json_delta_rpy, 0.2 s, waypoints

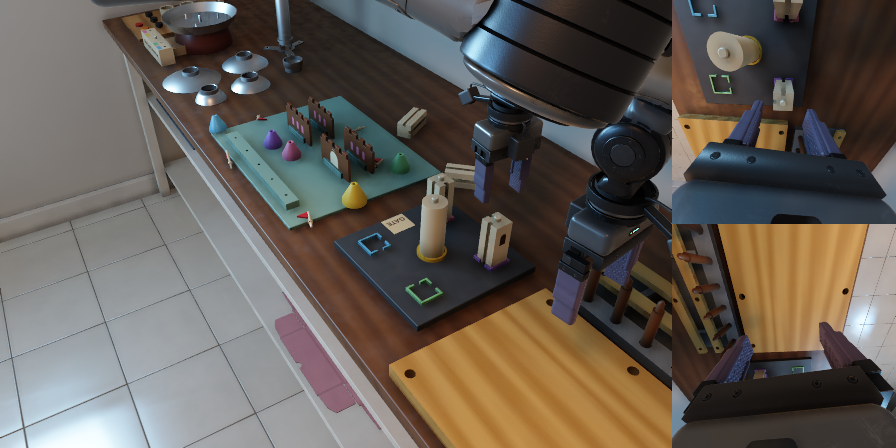R 440 -340 221, 0 0 -100, -89 -46 0, 94. L 449 -42 169, 0 -1 -100, 97 23 0, 57. Base. Camera 67 -816 748, 11 78 -61, 98 -17 -4

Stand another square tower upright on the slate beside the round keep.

{"right": {"position": {"x": 0.1, "y": -0.1, "z": 0.3}, "rotation": {"roll": 0.1, "pitch": 0.1, "yaw": -0.2}}, "left": {"position": {"x": -6.5, "y": 21.4, "z": 40.0}, "rotation": {"roll": 0.0, "pitch": -0.1, "yaw": -19.0}}, "base": {"forward": -0.5, "left": 0.0, "turn_left": 0.0}}
